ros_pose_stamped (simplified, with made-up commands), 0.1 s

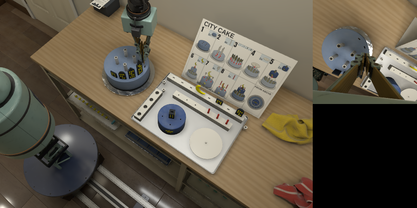R 565 -331 164, -1 0 -100, 36 -93 0, 4. Base. Camera 18 -824 1044, 37 30 -88, 58 -81 -3
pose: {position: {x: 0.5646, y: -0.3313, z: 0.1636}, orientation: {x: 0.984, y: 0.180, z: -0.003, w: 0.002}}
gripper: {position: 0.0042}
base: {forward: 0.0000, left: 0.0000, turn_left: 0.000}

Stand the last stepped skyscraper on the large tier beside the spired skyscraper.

pose: {position: {x: 0.5614, y: -0.3352, z: 0.1605}, orientation: {x: 0.984, y: 0.180, z: -0.003, w: 0.002}}
gripper: {position: 0.0052}
base: {forward: 0.0001, left: 0.0001, turn_left: 0.000}
